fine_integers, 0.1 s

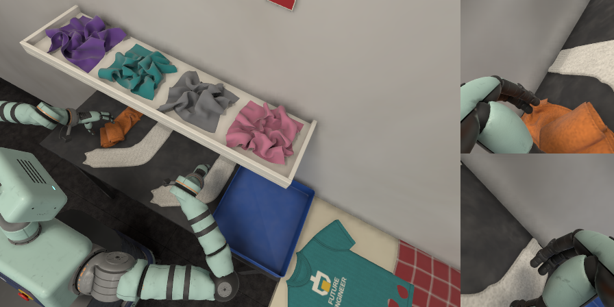R 524 -280 901, 8 0 -100, 100 0 8, 43, tips 13 12 104, 18 67 105, 3 68 105. L 522 171 887, 16 -8 -98, -89 43 -18, 74, tips 12 4 104, 18 -83 105, 3 -82 105. Base. Camera 230 -444 1776, 45 12 -89, 46 -88 12
52413,-27958,90142,21821,21799,956,4289,1303,1187,10408,1778,6719,10531,346,6755,10493,52189,17086,88745,-16149,25709,-2322,7426,1238,426,10427,1780,-8275,10535,324,-8244,10535,0,0,0

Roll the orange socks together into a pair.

52400,-27964,90153,21820,21797,957,4298,1311,1173,10408,1774,6753,10509,350,6758,10489,52573,16876,88096,-15345,26176,-2445,7061,1238,26,10427,1779,-7975,10535,324,-7944,10535,0,7,1
